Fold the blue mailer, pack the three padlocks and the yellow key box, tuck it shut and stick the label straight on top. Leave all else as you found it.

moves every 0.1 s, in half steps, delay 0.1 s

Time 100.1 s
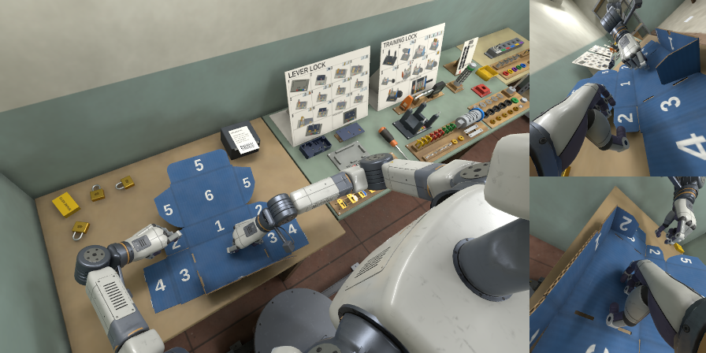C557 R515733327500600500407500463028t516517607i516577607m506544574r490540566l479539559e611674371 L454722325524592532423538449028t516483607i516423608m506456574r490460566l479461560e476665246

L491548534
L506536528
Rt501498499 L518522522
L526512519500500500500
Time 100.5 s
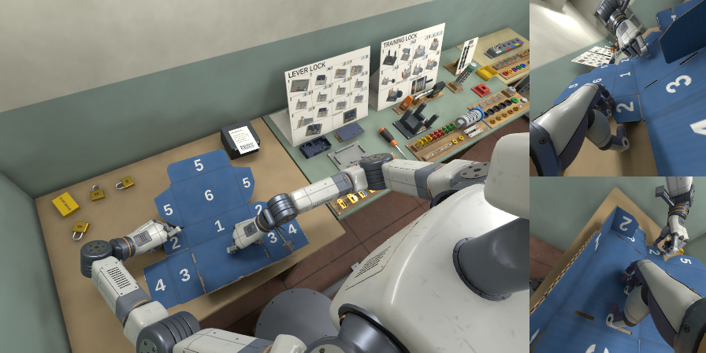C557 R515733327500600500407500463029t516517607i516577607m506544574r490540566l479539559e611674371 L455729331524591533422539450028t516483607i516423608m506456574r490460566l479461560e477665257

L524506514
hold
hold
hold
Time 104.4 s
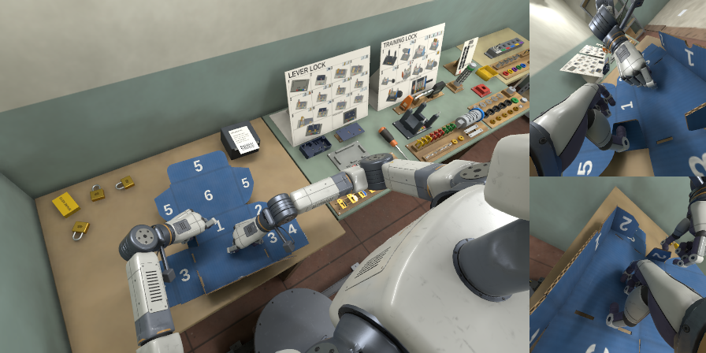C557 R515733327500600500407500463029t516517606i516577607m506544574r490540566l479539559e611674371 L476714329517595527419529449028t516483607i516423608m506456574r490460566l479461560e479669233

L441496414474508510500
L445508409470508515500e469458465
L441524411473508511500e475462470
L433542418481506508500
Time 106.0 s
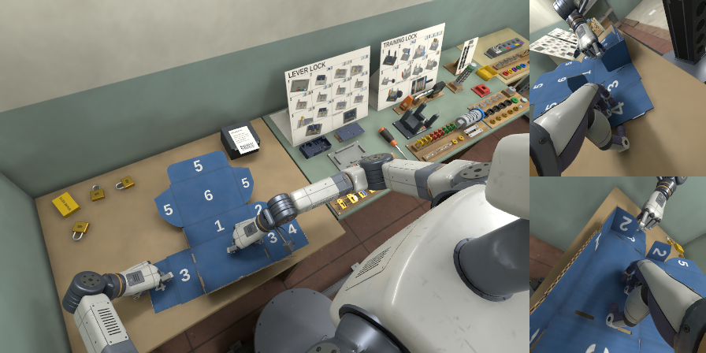C557 R515733327500600500407500463029t516517607i516577607m506544574r490540566l479539559e611674371 L451733295509600505414510450028t516483607i516423608m506456574r490460566l479461560e475663229

L512502507
L506500505501500496500
L505498504505500491500
L503492505508500483500
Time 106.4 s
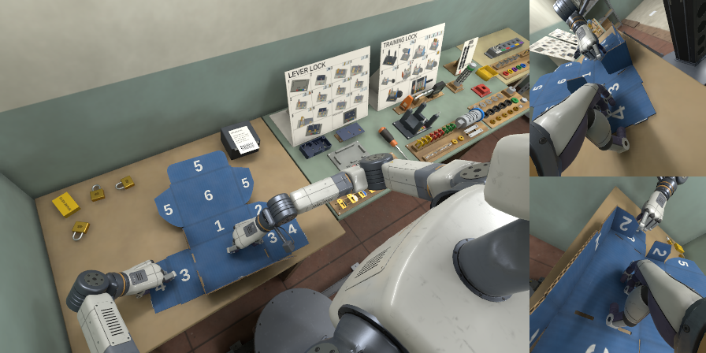C557 R515733327500600500407500463029t516517607i516577607m506544574r490540566l479539559e611674371 L452733296512599507414514451030t515485607i516423608m506456574r490460566l479461560e475663229

L502486504513500477500t501498500
L502480504517500470500t501497499
L503478503518500468500
Rt501499500 L506472505518500468500t501496498
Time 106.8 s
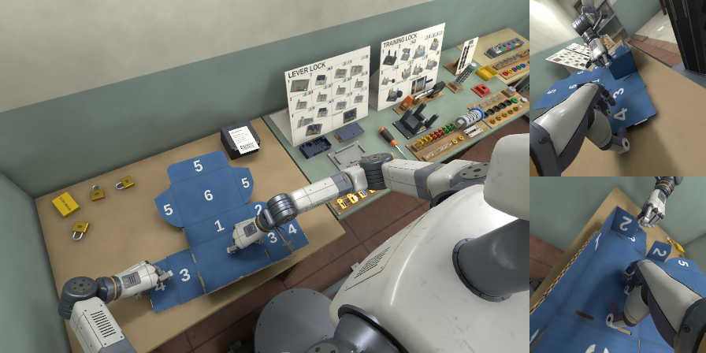C557 R515733327501600500407500463029t516517607i516577607m506544574r490540566l479539559e611674371 L452729296527595516418531452031t516486608i516423608m506456574r490460566l479461560e474663233

L511466509515502471500
L521462512511502480500t501495498
L530460517504502488500t501495498
L538464520t500495498
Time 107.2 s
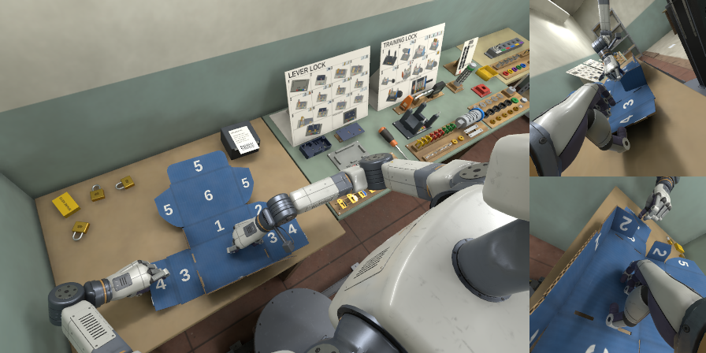C557 R515733327501600500407501463029t516516607i516577607m506544574r490540566l479539559e611674371 L454721297539589523423545456028t516483607i516423608m506456574r490460566l479461560e474663233

L545470524501500496500
L551478529500500500500e512506463
L556480530496500505500t500501500
Rt501500500i499507506 L556480530495500506500
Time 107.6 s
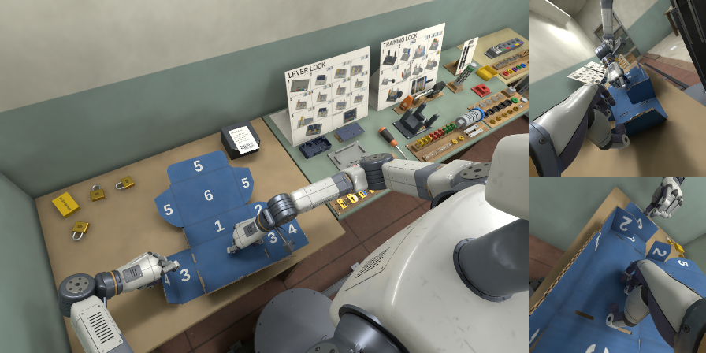C557 R515733327500600500407500463029t516517607i516577607m506544574r490540566l479539559e611674371 L464714302537590521421543455025t517480605i516423608m506456574r490460566l479461560e476664227

L554476528495500506500t499502501
L553476527494500508500t499502501
L551478526494500511500t500502501
L538482520494500511500
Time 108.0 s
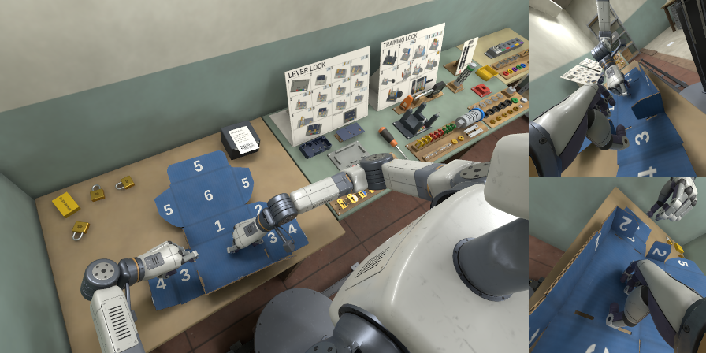C557 R515733327500600500407500463029t516517607i516577607m506544574r490540566l479539559e611674371 L474710307532593518419536454027t516482606i516423608m506456574r490460566l479461560e478664222

L518484512495500509500t500501500
L475484493495500506500
Rt500499500 L436484471496500505500
L407490456494500511500
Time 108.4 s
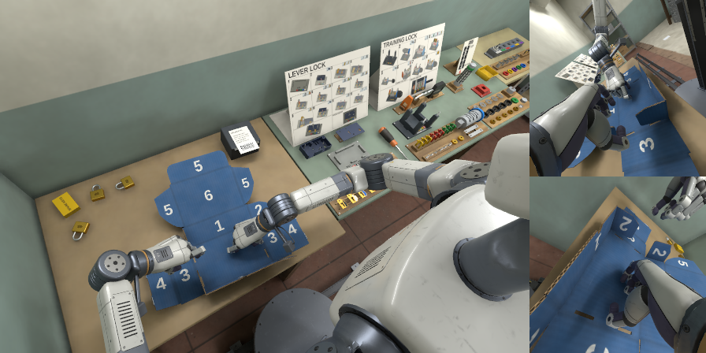C557 R515733327500600500407500463029t516517607i516577608m506544574r490540566l479539559e611674371 L471707305526595515417530453028t516483606i516423608m506456574r490460566l479461560e476662221

L401498454492500517500
L413504461489500520500
Ri499507505 L430504472489500517500
L460504483
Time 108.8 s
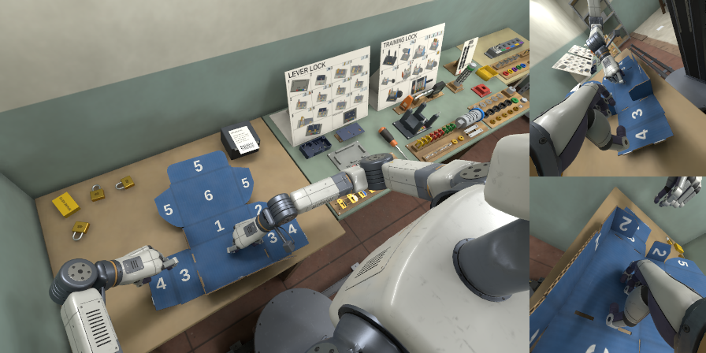C557 R515733327500600500407500463029t516517607i516577608m506544574r490540566l479539559e611674371 L454706297515598509415518451028t516483606i516423608m506456574r490460566l479461560e472657221

L482504493
hold
hold
Rt500500499 L493526499499500502500
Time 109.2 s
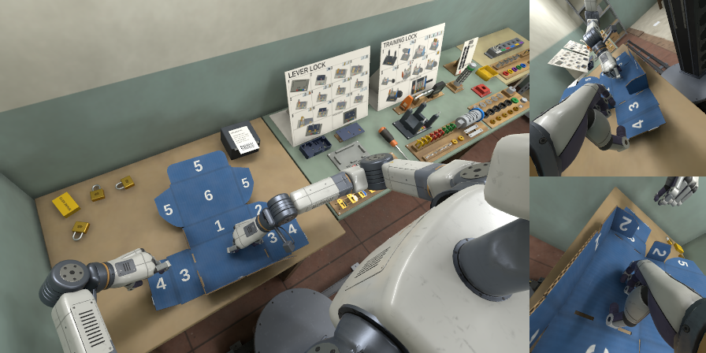C557 R515733327500600500407500463029t516517607i516577607m506544574r490540566l479539559e611674371 L452707296514599508414516451028t516483606i516423608m506456574r490460566l479461560e471656221

L487554497497500503500
L484584495496500505500
Rt500499500 L482596493497500507500
Rt500499500 L487596494
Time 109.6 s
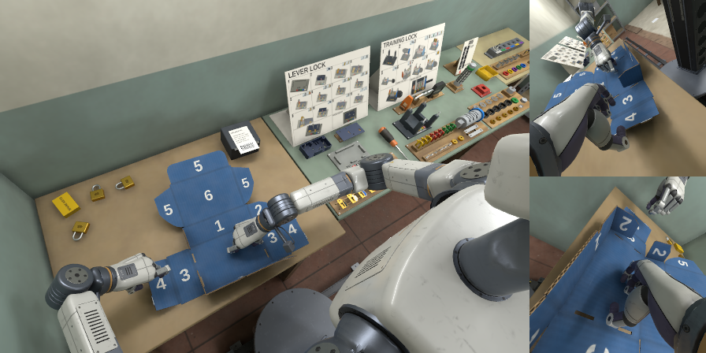C557 R515733327500600500407500463028t516517606i516577607m506544574r490540566l479539559e611674371 L449723295510599506414512451028t516483606i516423608m506456574r490460566l479461560e473660225

L494584498499500504500e508518525
L503558505
L511538509
L515520510
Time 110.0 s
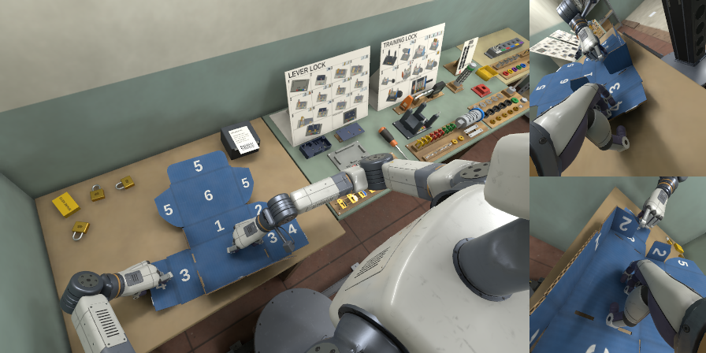C557 R515733327500600500407500463028t516517606i516577607m506544574r490540566l479539559e611674371 L450732295509599506414511451028t516483606i516423607m506456574r490460566l479461560e475663229

L517510508
L514500508502500494500
Rt500499500 L511494506506500487500
L502488504512500476500
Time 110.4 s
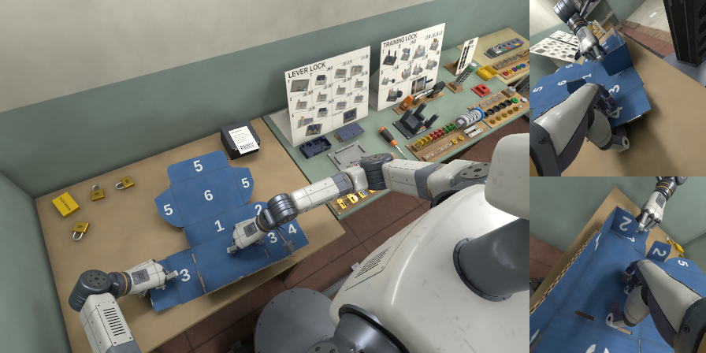C557 R515733327500600500407500463028t516517606i516577607m506544574r490540566l479539559e611674371 L454732297515599508414517451028t516483606i516423608m506456574r490460566l479461560e476664229

L496484502518498468500
L494480501522498464500
Rt500498500 L497478500520500465500
L505470504514502473500
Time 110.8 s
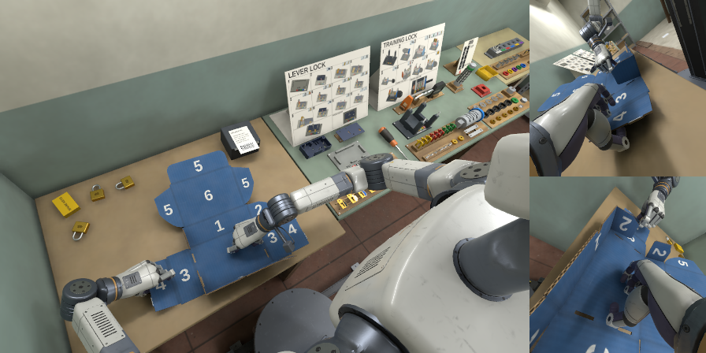C557 R515733327500600500407500463028t516517606i516577607m506544574r490540566l479539559e611674371 L454728297534592520420539454028t516483606i516423608m506456574r490460566l479461560e475665235

L511462509508500483500
L520458514
L527460514
L536460519499500502500
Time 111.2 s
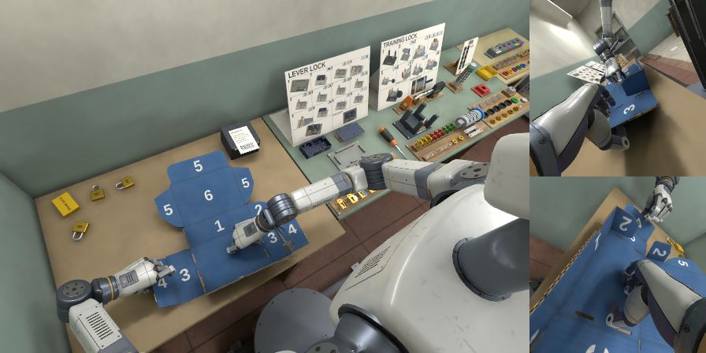C557 R515733327500600500407500463028t516517606i516577607m506544574r490540566l479539559e611674371 L458720299540589523423546456028t516483606i516423608m506456574r490460566l479461560e476665232

L544462522496500505500
Ri499508505 L548466523495500506500e506496461
Rt500498501 L551470526495500509500
L553474527495500509500
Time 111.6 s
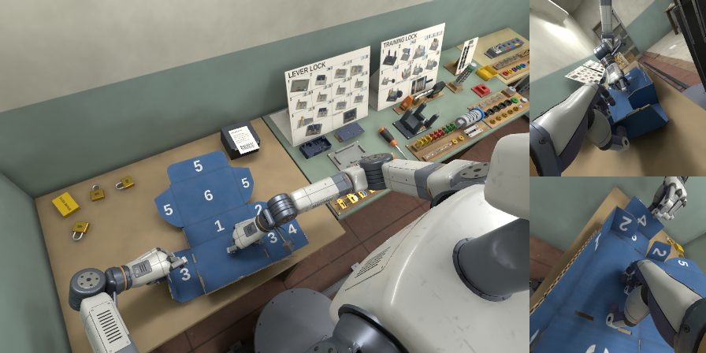C557 R515733327500600500407500463028t516517607i516577607m506544574r490540566l479539559e611674371 L467713303536591521421541454028t516483607i516423608m506456574r490460566l479461560e477665224

L554478528494500511500
L545482526494500511500
Rt500498500 L532486518494500511500
L487484497495500506500
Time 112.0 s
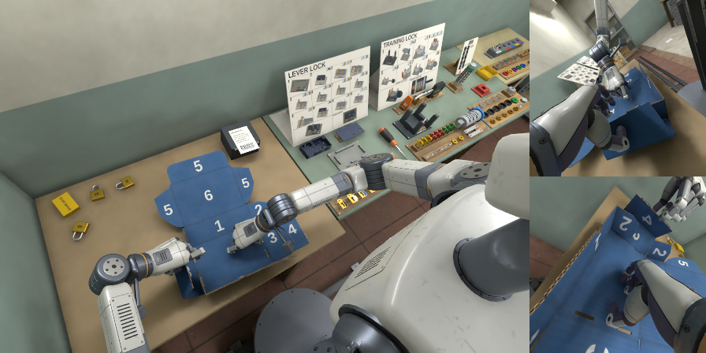C557 R515733327501600500407500463028t516517607i516577607m506544574r490540566l479539559e610674371 L477708308528595516418532453028t516483607i516423608m506456574r490460566l479461560e478664221

L439482474495500506500
L405486459494500511500t501500500
L398496454490500515500
L410504458488500518500
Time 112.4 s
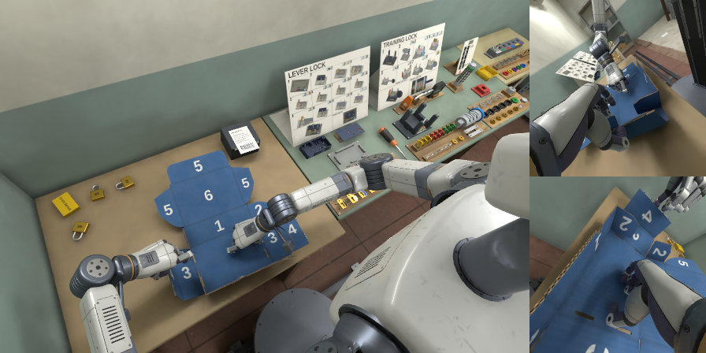C557 R515733327500600500407500463028t516517607i516577607m506544574r490540566l479539559e611674371 L460706300520597511416523451028t517483607i516423608m506456574r490460566l479461560e474659221

L427506467489500517500
L458506482494500511500
Lt499500500
hold
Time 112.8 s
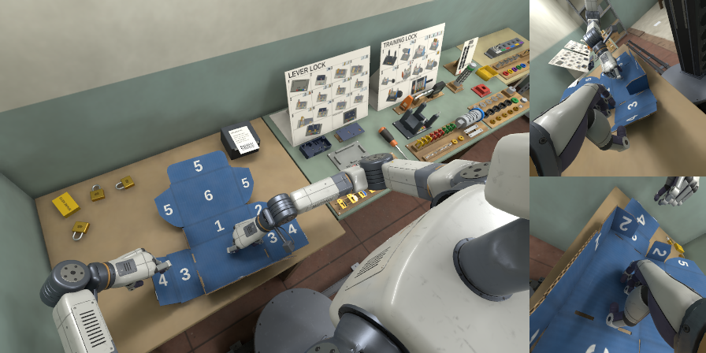C557 R515733327500600500407500463028t516517607i516577607m506544574r490540566l479539559e611674371 L452707296514599508415516450028t516483607i516423608m506456574r490460566l479461560e472656221

hold
R509510502t500497500i500508505 L515504507497492503500
R509486502 L536506513496480505500
R507452501t500499500 L557508518495470506500
R502422501t500501500i500504502 L572506522494462508500e520496447
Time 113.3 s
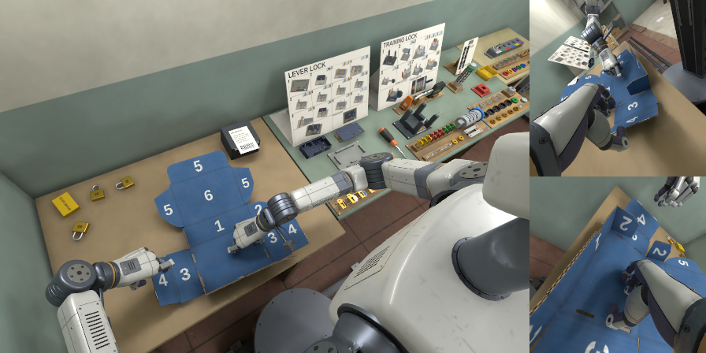C557 R516732327503600500407503463033t516515607i516583612m506544574r490540566l479539559e611673372 L457708298511599507419513443028t516483607i516423608m506456574r490460566l479461560e474657215

R502404501i500495497 L581508527492460509500
R504408501501504498500t500501500i500493496 L589510533492460507500
R512434502500518500500i500494496 L596516547492462504500
R519464505500532500500i500497498 L600520558493464502500
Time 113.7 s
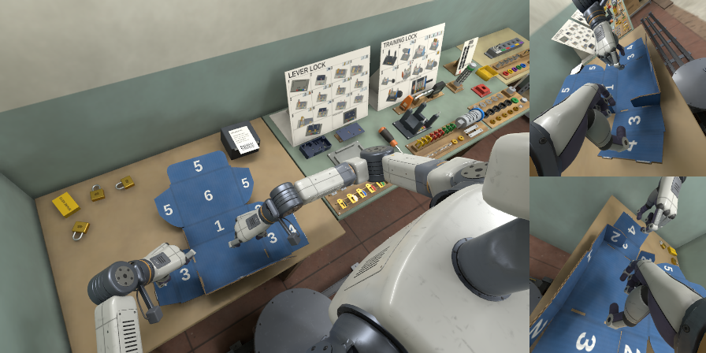C557 R517713327503600501406503467030t516516607i516578608m506544574r490540566l479539559e610669376 L475710304504600502438504421028t516483607i516423608m506456574r490460566l479461560e478658209

R526488506500538500500 L598528564493466502500
R528496507500540503500 L589540559494470501500
R527500504500540503500e532522480 L561564542496480499500
R527500504500540503500 L534584522
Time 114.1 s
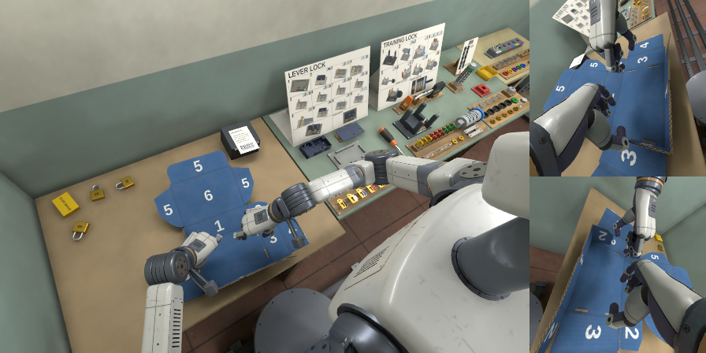C557 R522711328502600500401502490029t516516607i516577608m506544574r490540566l479539559e617673372 L491716315503600499454500411028t516483607i516423608m506456574r490460566l479461560e484667215

R527502504502540501500 L511590506498496499500
R530504501502540501500 L502582501
R543506488500536500500 L498566499
R560510474498532499500 L500548497
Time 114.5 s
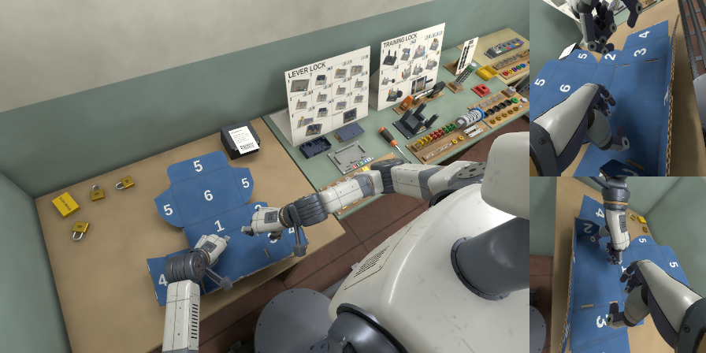C557 R529711328501600500402501520029t516516607i516577608m506544574r490540566l479539559e623678366 L493733316504600498457500410028t516483606i516423607m506456574r490460566l479461560e488672217

R578516455500524497500 L501528498
R581524444501514496500e551520462
R563540453499508494500e544514471
R540552473e536508480
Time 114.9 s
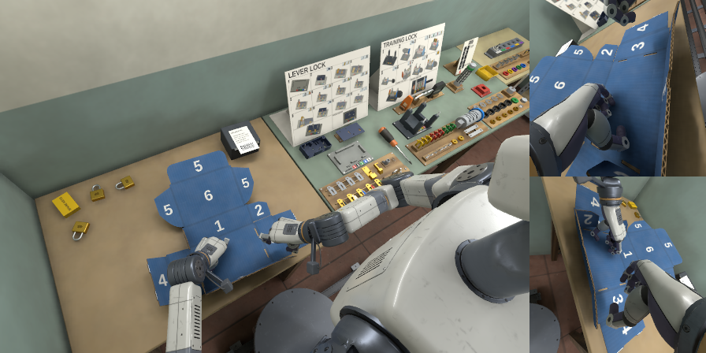C557 R543714319502600499405502531029t516516607i516577608m506544574r490540566l479539559e633682359 L493734316502600499457500410028t516483606i516423607m506456574r490460566l479461560e488673217

R515556491e524504489
R499546504e511500496
R492528509 Lt500501501
Li500500502
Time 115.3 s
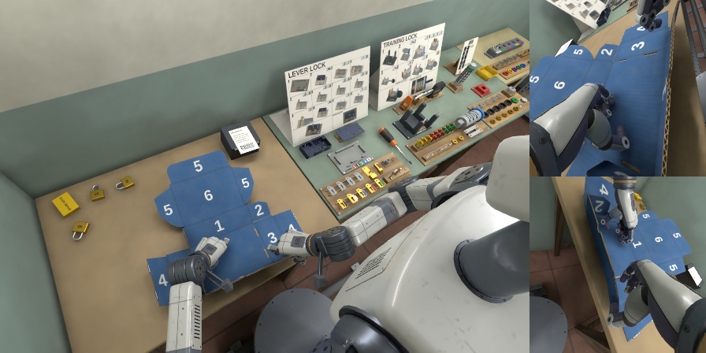C557 R546724317503600499406503533029t516516607i516577608m506544574r490540566l479539559e636682357 L493734317502600498457500410028t516483606i516423607m506456574r490460566l479461560e488673217

hold
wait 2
Li499499502
R493502505
hold
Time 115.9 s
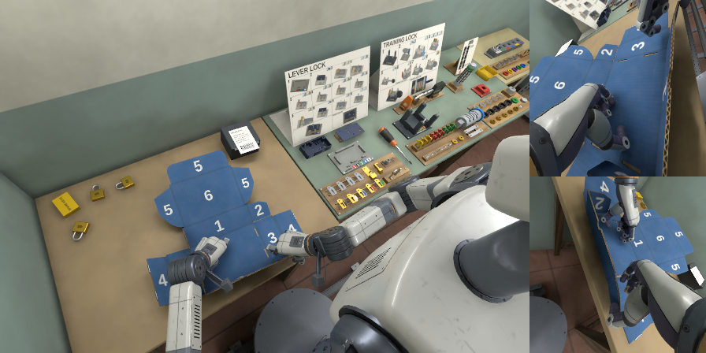C557 R546724318503600499405503532029t516516607i516577608m506544574r490540566l479539559e636682357 L493734317502600499457500410028t516483607i516424607m506456574r490460566l479461560e488673218

hold
hold
R490498515500496500500
R479496529500488503500
R466490545501478508500
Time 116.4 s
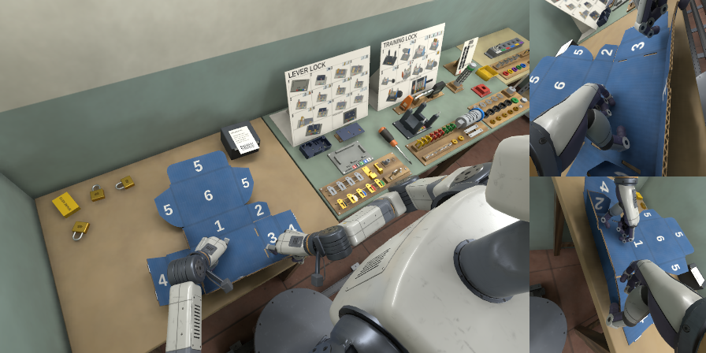C557 R545724319503600499405503531029t516516607i516577608m506544574r490540566l479539559e636681360 L493733317502600499457500410028t516483607i516424607m506456574r490460566l479461560e488673218

R454488550501468511500t500501499
R443490542500464513500
R435496527497462513500 Li499498502
R432504507492462514500e460470543 Lt499501500
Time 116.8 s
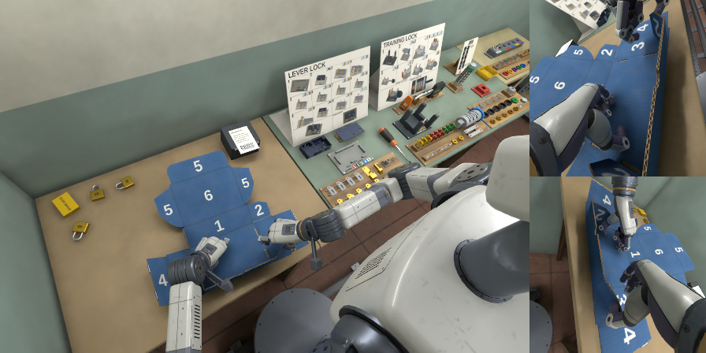C557 R536722327495600500401495510029t516517607i516577608m506544574r490540566l479539559e632675369 L493733317502600499457500410028t516483607i516424607m506456574r490460566l479461560e488673217

R434508493487462513500
R435514478483462512500
R440516467482462509500
R448518453482464506500
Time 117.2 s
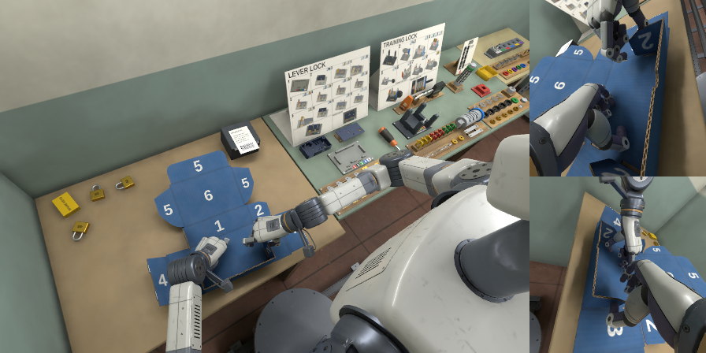C557 R522724323488599488403486482028t516517606i516577608m506544574r490540566l479539559e622670376 L493734317502600499457500410028t516483606i516424607m506456574r490460566l479461560e488673217

R457518445483464502500
R472518439488466498500 Li499497503
R484516441493468499500
R493512461496480499500
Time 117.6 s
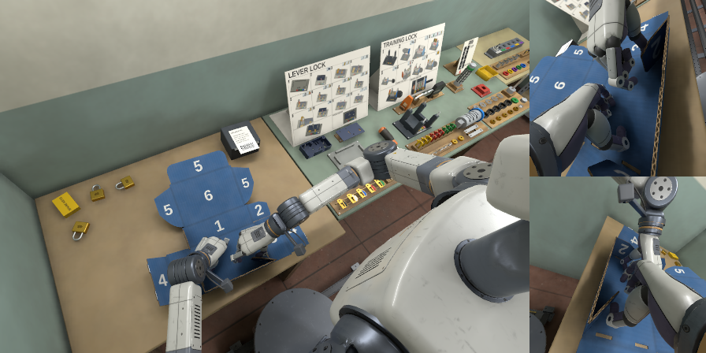C557 R516726312491597478409483463028t516517606i516577608m506544574r490540566l479539559e608667378 L493733317503600499457500410028t516483606i516424607m506456574r490460566l479461560e488673217

R495506483
hold
Rt500499500
Lt500501501i499496503
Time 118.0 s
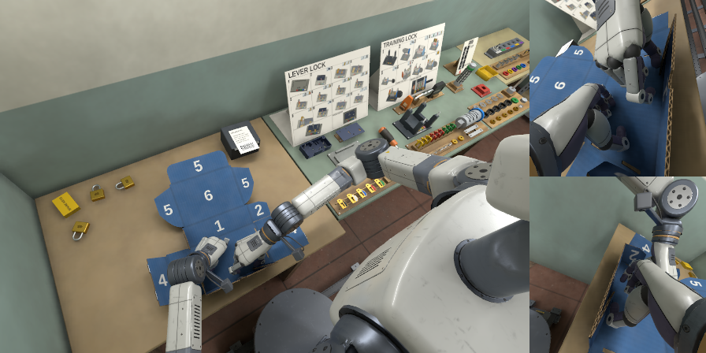C557 R516727308493597476411483457028t516517606i516577608m506544574r490540566l479539559e605666377 L493733317503600499457500410028t516483607i516424607m506456574r490460566l479461560e488673217

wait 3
Rt501499500 Li499495502
hold
hold
R498502509500502500500
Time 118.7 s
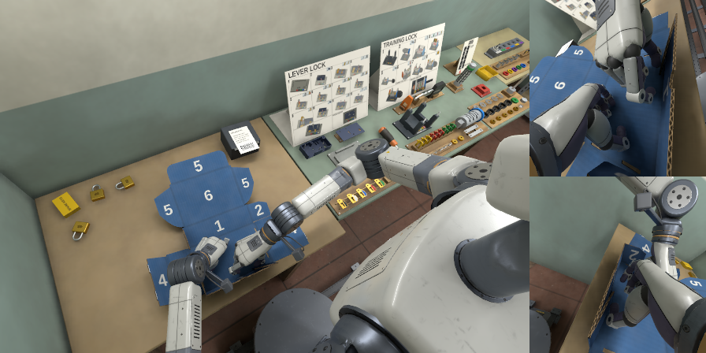C557 R516727308493597476411483458029t516517607i516577608m506544574r490540566l479539559e606666377 L493733317503600499457500410028t516483607i516424607m506456574r490460566l479461560e488673217

R502494535503516500500
R508484563507530501500
R523474573510538500500
R535466565513538500500
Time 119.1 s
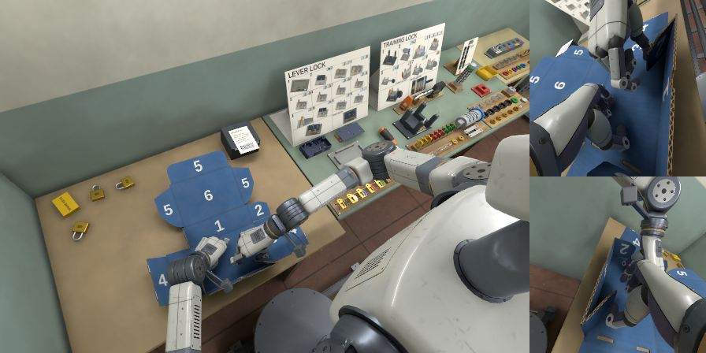C557 R518724318489598482405484472029t516517607i516577608m506544574r490540566l479539559e615669377 L493733317503600499457500410028t516483607i516423607m506456574r490460566l479461560e488673217

R551460551517538495500t500501500e573512492 Lt499501500
R558456546516534493500
R550456566513516500500 Li499495503
R534462592511496512500
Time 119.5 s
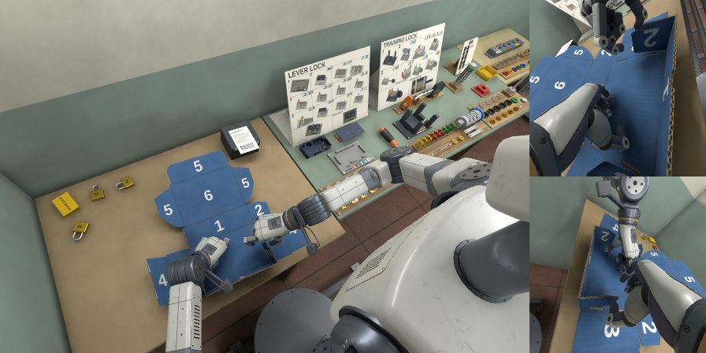C557 R530714331487599495401486490028t516517607i516577608m506544574r490540566l479539559e629668377 L493734317503600499457500410028t516483606i516423607m506456574r490460566l479461560e488673217

R520484606509480520500
R511504607508472525500
R506526600507470526500
R501542591507470526500
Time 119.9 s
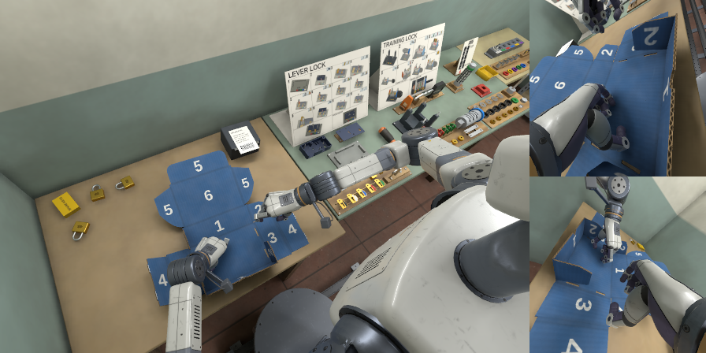C557 R532714348473596497407473474028t516517607i516577608m506544574r490540566l479539559e640654387 L493734317503600499457500410028t516483606i516423607m506456574r490460566l479461560e488673217

R497554583506474525500 Lt500501501i499494503
R491556575505478522500 L501528498498502499500
R486556556504488514500
R481552536
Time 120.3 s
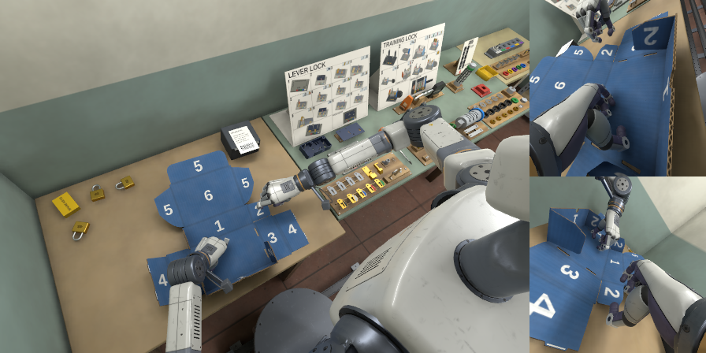C557 R531724362460591497417462459028t516517607i516577608m506544574r490540566l479539559e633643394 L493733317502600499456500410028t516483607i516423607m506456574r490460566l479461560e488673217

R476544514500498500500
R468528502 Lt499502501i498494503
R462514493 L501528498
R466506488
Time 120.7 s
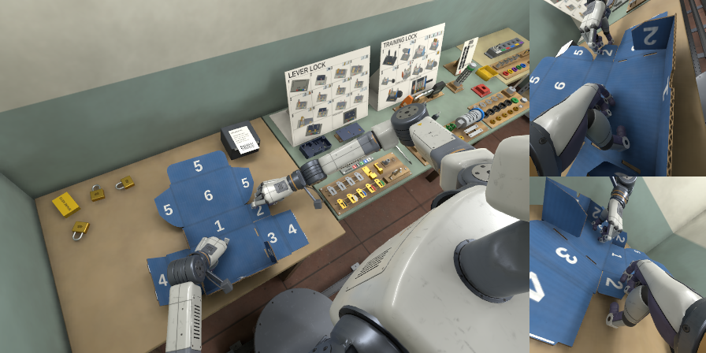C557 R525730363459591496418462458028t516517607i516577608m506544574r490540566l479539559e626646394 L493733317502600499456500410028t516483607i516423607m506456574r490460566l479461560e488673217

R478502492t500499500
R488504498
hold
Lt498502500
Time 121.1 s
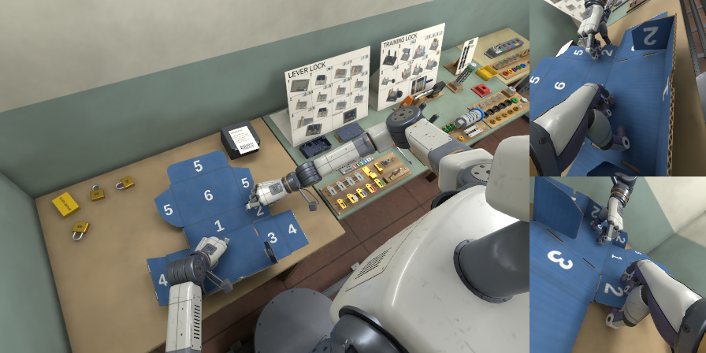C557 R523730362460591496417462458029t516517607i516577608m506544574r490540566l479539559e624647393 L493734317502600499456500410028t516483606i516423607m506456574r490460566l479461560e488673217

hold
Lt498502501
hold
R497506503
hold
Rt500501500
hold
Lt497502501
hold
R496498499
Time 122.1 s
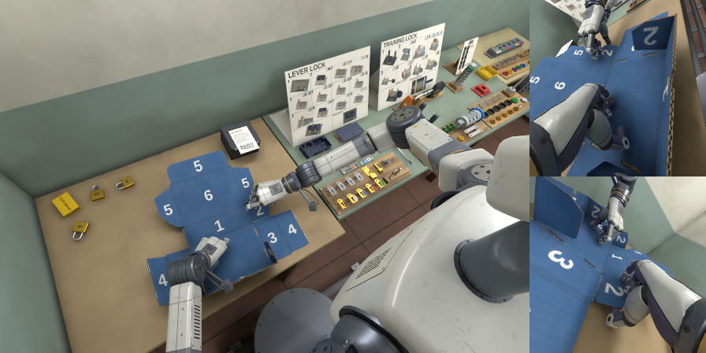C557 R523731362460591496417462458028t516517607i516577608m506544574r490540566l479539559e624647393 L493733317502600499457500410028t516483607i516423607m506456574r490460566l479461560e488673217

R493488492499500502500
R493472484499502502500
R495460478 Li498493504
R491452470500504497500t500499500
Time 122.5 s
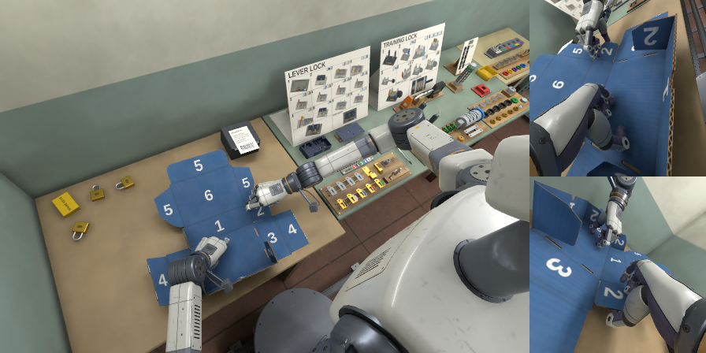C557 R523724358459591497417461459028t516517607i516577608m506544574r490540566l479539559e628649392 L493733317502600499457500410028t516483607i516424608m506456574r490460566l479461560e488673217

R478450464502504494500
R461458463503504490500t500500499
R444470465504506488500e457526486
R430488472504506488500e436524487 Li498492503
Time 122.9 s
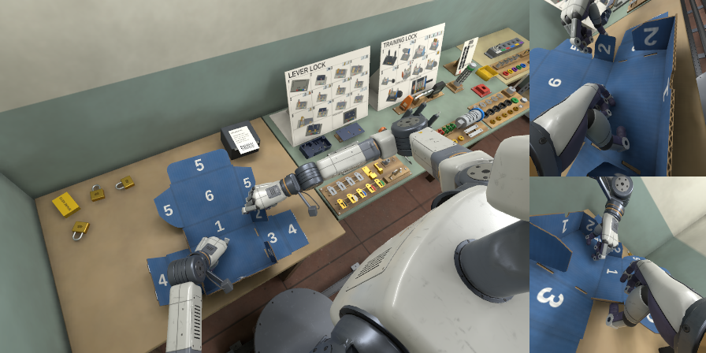C557 R515717350465594500413468462029t516517607i516577608m506544574r490540566l479539559e627654389 L493733317503600499457501410028t516483607i516424608m506456574r490460566l479461560e488673217

R424502480504506488500e424524485
R425520488503504487500e420522482
R431534493503506487500e424520477 Lt497501501
R440544498503506490500
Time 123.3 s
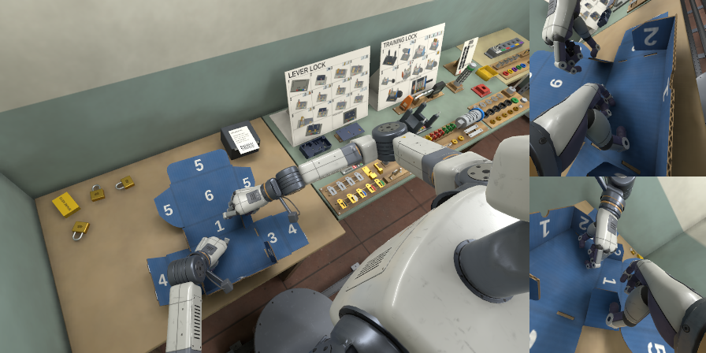C557 R502721348473596504410476464028t516517606i516577608m506544574r490540566l479539559e611658386 L493733317503600499457501410028t516483607i516424608m506456574r490460566l479461560e488673217

R452548502505504491500t499500500
R468538505
R482522506
hold
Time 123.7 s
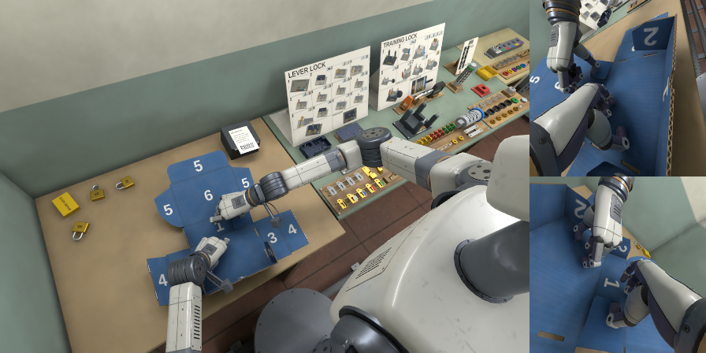C557 R497726348476597506409480465028t516517606i516577608m506544574r490540566l479539559e603660383 L493733317503600499457501410028t516483607i516423608m506456574r490460566l479461560e489673217

hold
hold
Li498492502
R496504502
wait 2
Rt501499500
R497502503 Li499493503
R500498503 Li499494503
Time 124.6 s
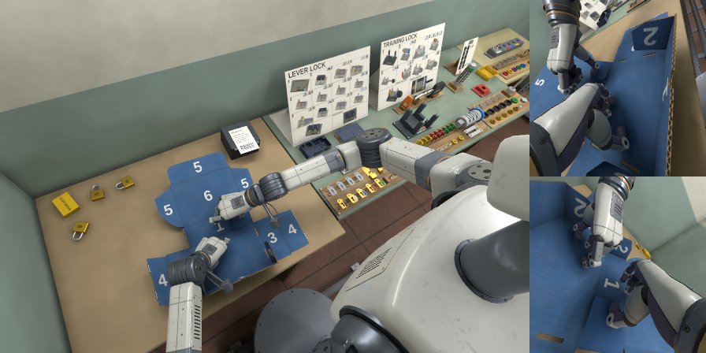C557 R497726348476597506409479465029t516517607i516577608m506544574r490540566l479539559e603660382 L493733317502600499457500410029t515483607i516422607m506456574r490460566l479461560e489673217

R516482503497498503500
R540458504497496507500
R565448506496496512500
R581452511494494513500
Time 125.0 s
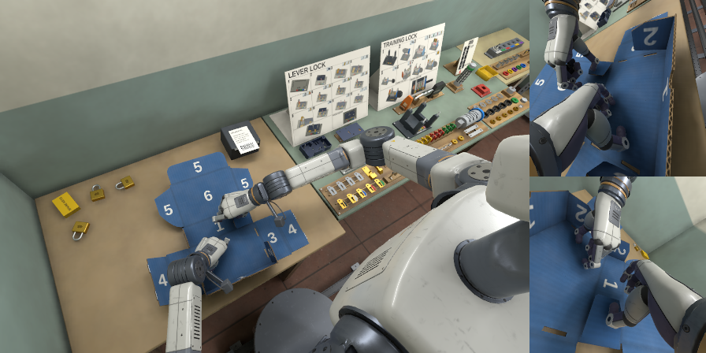C557 R504719348471596504411475463029t516517607i516577608m506544574r490540566l479539559e613658386 L493733317503600499457500410029t515483607i516422607m506456574r490460566l479461560e489673217

R589466510492492507500 Li499495503
R593478503494488495500
R596490490495484483500
R597498478494482472500
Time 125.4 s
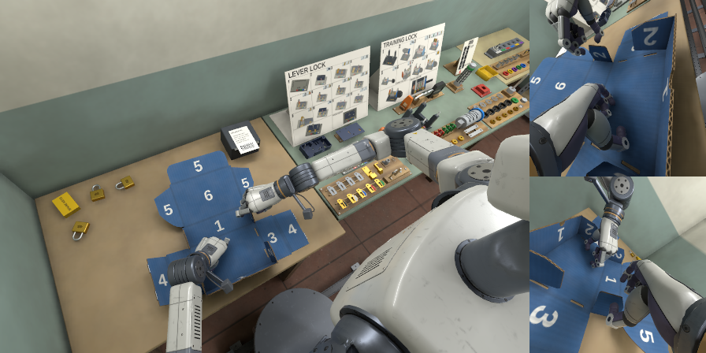C557 R521713348470595499413472459029t516517607i516577608m506544574r490540566l479539559e628649392 L493733317503600499457500410029t515483607i516422607m506456574r490460566l479461560e489673217

R598510477495482468500
R602524482497484469500 Li499495503
R602544495498488477500
R599558508 Li499496503
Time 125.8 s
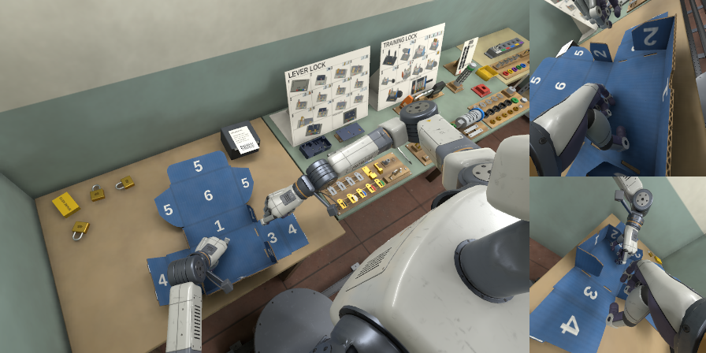C557 R542716343488599495414488450029t516517607i516577608m506544574r490540566l479539559e635640395 L493733317503600499457500410029t515483607i516422607m506456574r490460566l479461560e489673217

R584570514
R561576513
R534568509
R512554504
